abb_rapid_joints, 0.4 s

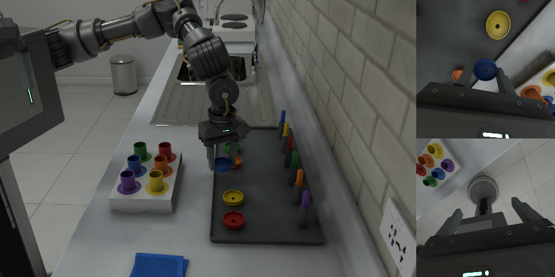R joints 146 22 -84 126 -74 57 -154, 296 -113 342, 0 0 -100, 0 -100 0, 110. L joints 109 19 -119 79 -71 22 105, 608 211 69, 1 0 -100, -71 -71 0, 49. Torso joints 716. Base. Camera 909 -556 606, -35 80 -49, 92 40 -2
T_ROB_R: MoveAbsJ [145.6,22.0,-83.6,126.2,-73.6,56.7,-153.7], vmax, fine, tool0;
T_ROB_R: g_MoveTo 110.0;
T_ROB_L: MoveAbsJ [109.2,18.9,-119.0,79.5,-70.8,21.5,104.5], vmax, fine, tool0;
T_ROB_L: g_MoveTo 48.9;
Set_torso [716.5];
Set_base [0.0,0.0,0.0];

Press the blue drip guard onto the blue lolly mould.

T_ROB_R: MoveAbsJ [145.6,22.0,-83.7,126.1,-73.7,56.7,-153.9], vmax, fine, tool0;
T_ROB_L: MoveAbsJ [116.6,21.9,-113.5,105.1,-71.1,20.4,126.3], vmax, fine, tool0;
T_ROB_L: g_MoveTo 24.6;
Set_base [-0.1,0.0,0.0];
